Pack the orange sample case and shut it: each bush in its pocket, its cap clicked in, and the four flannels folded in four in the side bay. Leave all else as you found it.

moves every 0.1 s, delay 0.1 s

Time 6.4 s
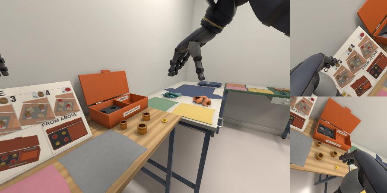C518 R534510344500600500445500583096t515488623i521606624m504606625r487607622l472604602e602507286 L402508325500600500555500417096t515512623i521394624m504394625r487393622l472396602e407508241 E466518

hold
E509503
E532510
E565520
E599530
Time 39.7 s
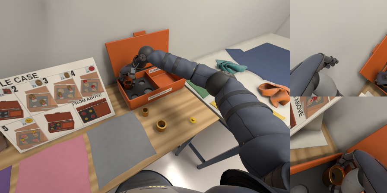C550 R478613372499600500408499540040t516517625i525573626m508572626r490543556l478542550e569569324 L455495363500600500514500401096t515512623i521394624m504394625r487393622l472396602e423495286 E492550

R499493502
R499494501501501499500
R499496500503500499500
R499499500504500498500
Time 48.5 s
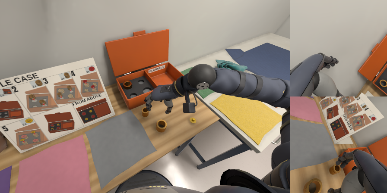C550 R518602316500600500405500531061t515509624i524584626m506585625r490540566l479539560e619563296 L455496363500600500514500401096t515512623i521394624m504394625r487393622l472396602e423496286 E492550

R509517488499499500500
R505519493
R503521496
R501522498
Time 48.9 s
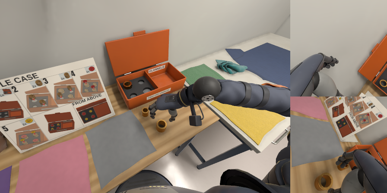C550 R521610312500600499405500530061t515509624i524584626m506585625r490540566l479539560e623566292 L455496363500600500514500401096t515512623i521394624m504394625r487393622l472396602e423496285 E492550

R500522500e501505498
R500522500
R500522500
R500520500
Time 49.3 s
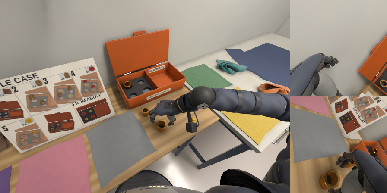C550 R521620312500600499405500530061t515509624i524584626m506585625r490540566l479539560e623569291 L455496363500600500514500401096t515512623i521394624m504394625r487393622l472396602e423496285 E492550

R500516500
R500509500
hold
hold
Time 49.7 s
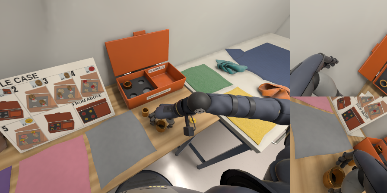C550 R521624312500600500405500530061t515509624i524584626m506585625r490540566l479539560e622570290 L455496363500600500514500401096t515512623i521394624m504394625r487393622l472396602e423496285 E492550

hold
Rt500505500i500495500m500495500
hold
Rt500505500i500495500m500495500
Rt500504500i500495500m500495500
Rt500499500i500495500m500495500
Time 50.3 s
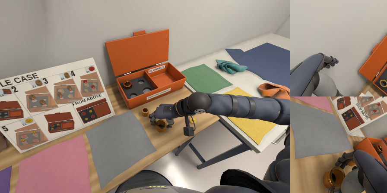C550 R521624312500600500405500530052t515513624i524579626m506579625r490540566l479539560e622570290 L455496363500600500514500401096t515512623i521394624m504394625r487393622l472396602e423496285 E492550

Ri500494500m500495500
Ri500494500m500495500
Ri500494500m500495500
Ri500499500m500495500
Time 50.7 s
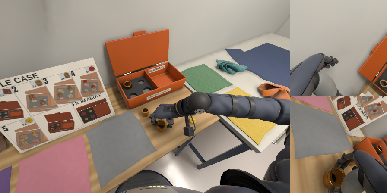C550 R521624312500600500405500530046t515511624i524572626m506572625r490540566l479539560e622570290 L455496363500600500514500401096t515512623i521394624m504394625r487393622l472396602e423496285 E492550

Rt500505500i499497500m500499500
Rt501514499i499495499m500497499r500500498l500500498
Rt501521497i499490497m500493497r500500497
Rt501522497i499489497m500491497l501500497
Rt501522496i499487497m500489497r500500497
Rr500500497l501500497
Rt501522496r500500497
